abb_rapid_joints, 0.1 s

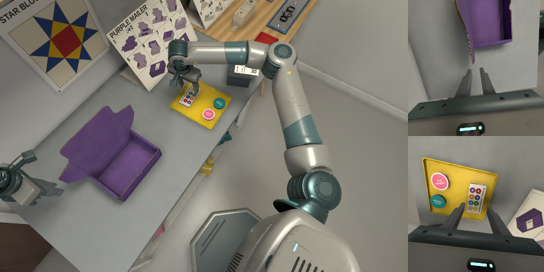R joints 99 49 -97 88 -94 95 -62, 671 -406 80, 4 -19 -98, 99 17 0, 67. L joints 121 29 -125 76 -55 77 -51, 708 226 172, 0 -11 -99, -100 -7 0, 24. Torso joints 595. Base. Camera 249 42 911, 24 -33 -91, -79 -62 1
T_ROB_R: MoveAbsJ [98.8,49.0,-96.8,87.9,-94.2,95.0,-61.6], vmax, fine, tool0;
T_ROB_R: g_MoveTo 67.1;
T_ROB_L: MoveAbsJ [120.6,29.4,-124.5,75.6,-54.6,76.6,-51.3], vmax, fine, tool0;
T_ROB_L: g_MoveTo 24.2;
Set_torso [594.5];
Set_base [0.0,0.0,0.0];

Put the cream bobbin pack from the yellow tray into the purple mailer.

T_ROB_R: MoveAbsJ [96.2,49.3,-98.4,88.8,-95.8,91.3,-60.5], vmax, fine, tool0;
T_ROB_L: MoveAbsJ [120.6,29.4,-124.5,75.7,-54.7,76.5,-51.3], vmax, fine, tool0;
